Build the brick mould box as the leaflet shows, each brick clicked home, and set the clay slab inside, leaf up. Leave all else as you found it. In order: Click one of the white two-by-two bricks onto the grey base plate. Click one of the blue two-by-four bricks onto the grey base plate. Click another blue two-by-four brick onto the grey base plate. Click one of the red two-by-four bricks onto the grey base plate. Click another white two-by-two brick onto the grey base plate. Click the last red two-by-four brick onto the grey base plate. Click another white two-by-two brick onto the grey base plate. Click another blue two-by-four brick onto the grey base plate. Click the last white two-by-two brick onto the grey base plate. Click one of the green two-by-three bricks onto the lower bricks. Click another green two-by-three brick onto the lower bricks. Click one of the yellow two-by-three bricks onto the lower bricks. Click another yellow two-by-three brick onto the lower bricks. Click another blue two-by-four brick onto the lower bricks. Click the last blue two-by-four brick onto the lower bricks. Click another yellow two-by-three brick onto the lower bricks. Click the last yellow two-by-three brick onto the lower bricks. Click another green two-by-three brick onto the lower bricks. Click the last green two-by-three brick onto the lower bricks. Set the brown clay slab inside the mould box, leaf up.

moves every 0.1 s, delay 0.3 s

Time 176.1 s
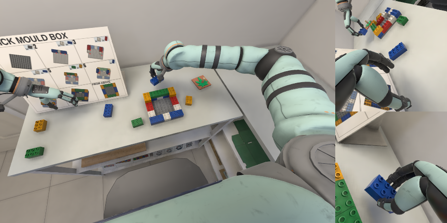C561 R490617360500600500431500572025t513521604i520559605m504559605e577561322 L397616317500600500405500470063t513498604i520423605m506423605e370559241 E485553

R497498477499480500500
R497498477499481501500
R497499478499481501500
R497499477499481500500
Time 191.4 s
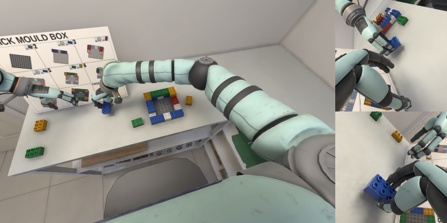C561 R435623324500600500401500490026t513520604i520558605m505559605e529569318 L398616317500600500405500470063t513498604i520423605m506423605e370559241 E485553

R510494501
hold
hold
hold
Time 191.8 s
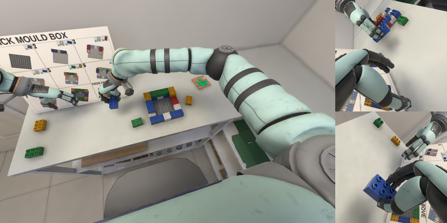C561 R445615325499600501401499486026t513520604i520558605m506559605e540563323 L397615317500600500405500470063t513498604i520423605m506423605e369559241 E485553

hold
R524497502499498500500
R545495505499497500500
R553496506499497500500
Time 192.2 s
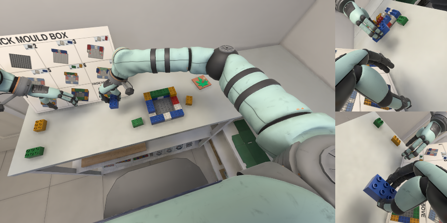C561 R445615325500600501401500486026t513520604i520558605m506559605e541563323 L398616317500600500405500470063t513498604i520423605m506423605e370559241 E485553

R553498507498497499500
R552499507498497499500
R552499506498497499500
R552499506498496499500
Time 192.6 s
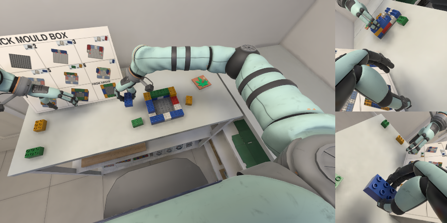C561 R463614327500600499401500483026t513520604i520558605m506559605e555563325 L397615317500600500405500470063t513498604i520423605m506423605e370559241 E485553

R552500506
R553500506499497499500
R552500507499496499500
R548501506499496499500e531493485
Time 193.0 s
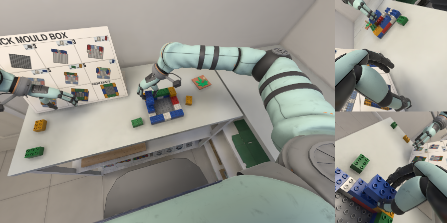C561 R485614331500600497402500478026t513520604i520558605m506559605e575563322 L397615317500600500405500470063t513498604i520423605m506423605e370559241 E485553

R543503505499497499500
R531512503499498499500
R518520501499498499500
R508520500
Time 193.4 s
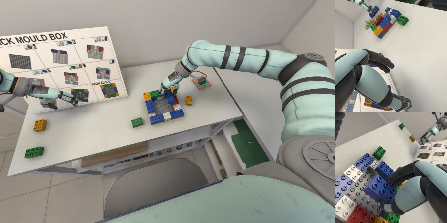C561 R506615334501600497404500474026t513520604i520558605m506559605e592561315 L397616317500600500405500470063t513498604i520423605m506423605e369560241 E485553

R503516500
R501508499501500500500
hold
R501499499
